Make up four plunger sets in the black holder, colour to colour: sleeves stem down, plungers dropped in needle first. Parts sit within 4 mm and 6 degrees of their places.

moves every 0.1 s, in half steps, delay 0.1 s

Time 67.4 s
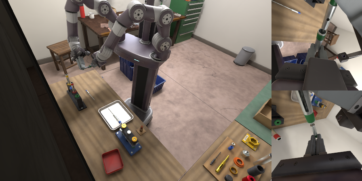C544 R428643439543542420575434505006e419553495 L436657469449576541437435542016e506557457

R504502509
R504502509
R506502509
R507502511
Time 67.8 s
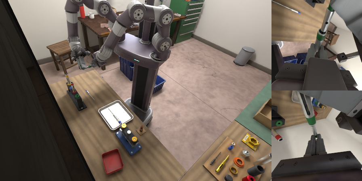C544 R428644441543542420575434505006e418553496 L436657469449576541437435542016e506557457

R505500511
R505500511
R504502509
R504502509
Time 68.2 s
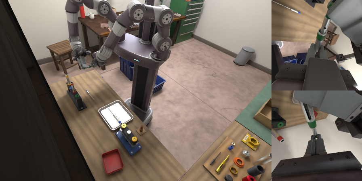C544 R429645443543542420575434505006e418553497 L436657469449576541437435542016e506557457

R506502509
R507502511
R505502511
R505502511
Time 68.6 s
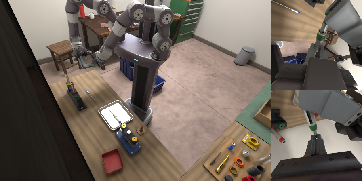C544 R429646445543542420574434505006e417554498 L436657469449576541437435542016e506557457

R506502509
R506502509
R504502509
R504500507
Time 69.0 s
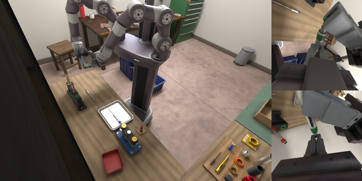C544 R430647447543542420574433505006e416554499 L436657469449576541437435542016e506557457

hold
hold
hold
R504498499500500500516
hold
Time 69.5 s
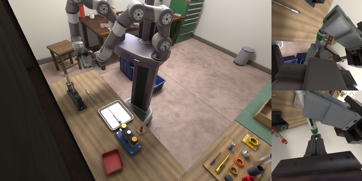C544 R430647447543542420574433505006e416555499 L436657469449576541437435542016e506557457

R502498501
hold
hold
hold
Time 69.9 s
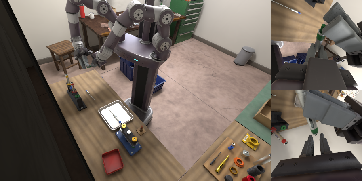C544 R430647447544542420574433505022e416555499 L436657469449576541437435542016e506557457

R491480480500500500514 L500508482495502497500
R476464463500498500500 L497518464490506492500
R459464485500492500500 L497522455483508488500
R447474528500488500500 L499522457476506487500
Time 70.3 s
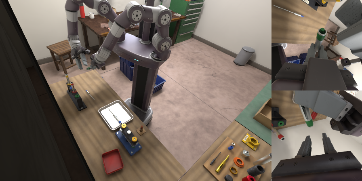C544 R426642443545542421574433506036e418552498 L435660464453580539436440548016e503558455

R454498571500484500500 L499520465472504488500
R469520598500482500500 L501516471471502491500
R479536604500484500500 L501512473472502495500
R486542598500484500500 L502510475475502498500
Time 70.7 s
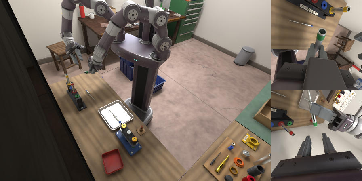C544 R416643459554542427573433515036e412555507 L435664456461589523433455560016e499558455

R493544578500488502500 L500508475477504500500
R497538554500494502500 L498508476478504501500
R499522529 L499508478478502501500
R502506510500498500500 L499506480476502504500
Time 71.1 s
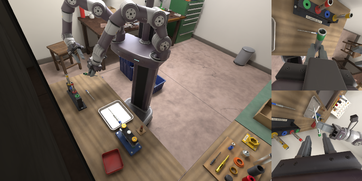C544 R414652473558542430572433520036e405563517 L434667451462592509435467569016e497557456

R504500501 L500504482479502505500
L499504480479502505500
L496504476473502509500
L493504473468500512500
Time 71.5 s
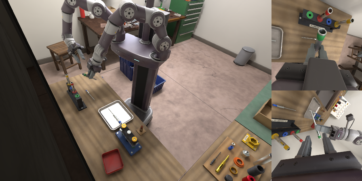C544 R414652474559542431572433520036e404564517 L433668446459591494437477574016e495557458

L487504466463500517500
L484504461456500523500
L481502457455496528500
L480498460457494527500
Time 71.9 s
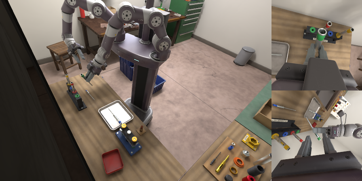C544 R414652474559542431572433520036e404564517 L429669438447579469440491579016e493561461

L482494468465494525500
L488494476474496519500
L494496485486496510500
L500498494495498503500
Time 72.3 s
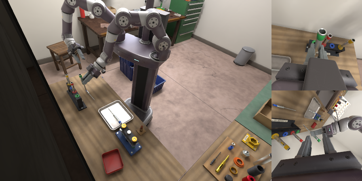C544 R414652474559542431572433520036e404564517 L425669432438561451438500578016e489569464

hold
hold
L482496484495500505500
L459496467492500508500
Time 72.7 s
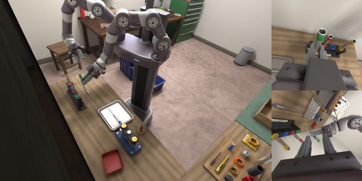C544 R414652474559542431572433520036e404564517 L425669431437560450437500578016e489570464

L453500460490498511500
L460502465492498508500
L476504477495500505500
L489508488
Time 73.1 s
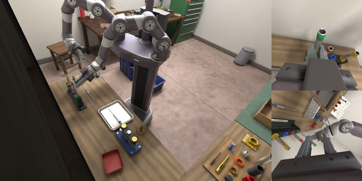C544 R414653474559542431572433520036e404564517 L415670423435553446437501577016e485577461

L499512496
L502514500
L502514501
L502512501
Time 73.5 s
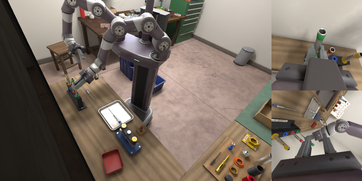C544 R414652474559542431572433520036e404564517 L414673422434552446437501578016e484580460

L502506501
L504502501
hold
hold
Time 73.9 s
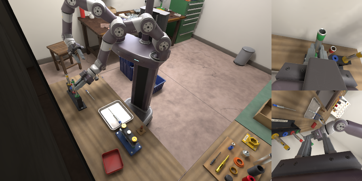C544 R414652474559542431572433520036e404564517 L414675422434552446437501578016e483582460

L502520500
L502544500
L504554501
L504552501
L504540501
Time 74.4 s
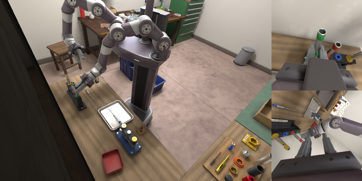C544 R414652474559542431572433520036e404564517 L414683422434552446437501578016e481589459

L504526501
hold
L504502501
hold
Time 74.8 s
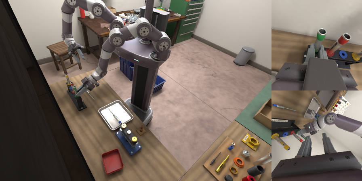C544 R414652474559542431572433520036e404564517 L414689422434552446437501578016e481596459

hold
L502498500500500500512
hold
hold
L504498501
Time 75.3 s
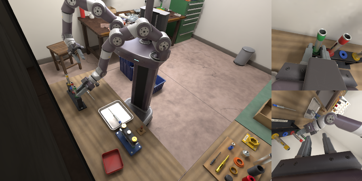C544 R414652474559542431572433520036e404564517 L414689422434552446437501578028e481596459

hold
hold
hold
R500504492502512508500 L520498516500500500503
R498512482501524514500 L541498531
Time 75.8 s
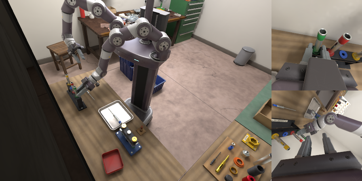C544 R414653474558542430572434520036e404564517 L414689422434552446437501578028e481596459

R497520480503536520500 L555498538506496499500
R494524483508544523500e512480505 L560498532513492495500
R492528485512548524500e512482497 L561502520526488487500e506480509
R490530486514548521500 L559506506539482484500e522448488
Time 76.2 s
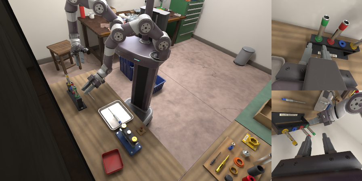C544 R412657469530552420583445495036e407560518 L426689430438558447434498575031e482590463

R489532488519546518500 L559506496545478481500e522446474
R492532492523546517500 L555506490545478481500e515450463
R495534495531542515500 L553506489545478483500e514458455
R495538497536538512500e531490428 L554506486547476482500e519466454
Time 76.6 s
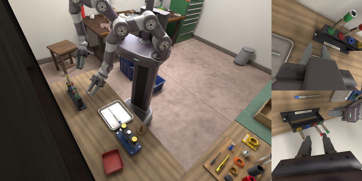C544 R410665467495565424582459460036e411558513 L437691429454579461422485561031e486580458

R497540497541534506500 L552504485545474483500
R500542498545532499500 L548506484543474483500
R502540500546530493500 L547506482543472483500
R502536501542530487500 L547504482542470485500
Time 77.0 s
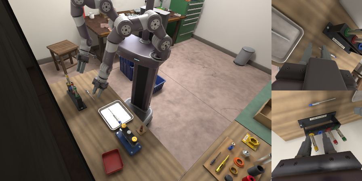C544 R409674467479585451570478432036e419556497 L447692426470594482411478539031e491574449

R505534503539532482500 L547504482540468486500
R507530502535534477500 L545504483538466488500
R508528500531536474500 L545506481538464488500
R509524502527538475500 L544504479539464490500
